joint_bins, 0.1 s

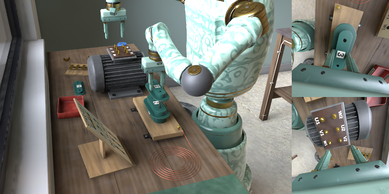R joints 113 59 -101 117 130 -106 0, 441 -270 254, 0 0 -100, 100 1 0, 64. L joints 73 33 -77 128 117 -127 46, 354 101 156, 0 -1 -100, 100 1 0, 34. Torso joints 293. Base. Camera 703 1112 716, -25 -83 -49, -96 29 0

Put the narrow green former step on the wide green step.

128 128 128 128 128 128 128 148 124 128 128 127 124 129 126 55 128 128 128 128
